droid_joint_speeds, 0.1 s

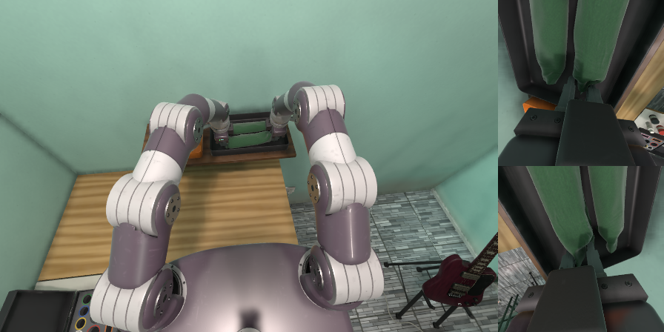R joints -2 49 17 70 -1 26 -87, 622 -174 1150, 30 0 -95, 95 0 30, 24. L joints -17 53 17 62 -9 33 -66, 616 41 1148, 28 0 -96, -96 0 -28, 24. Torso joints 977. Base. Head -6 56. Camera 15 -8 1841, 55 -5 -83, -10 -100 0

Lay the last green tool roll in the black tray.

[0.00, -0.02, 0.00, 0.01, 0.00, 0.01, 0.00, 0.62, 0.01, -0.02, -0.01, 0.00, 0.01, 0.03, -0.01, 0.61, 0.000, 0.000, 0.000, 0.00, 0.00, 0.00]
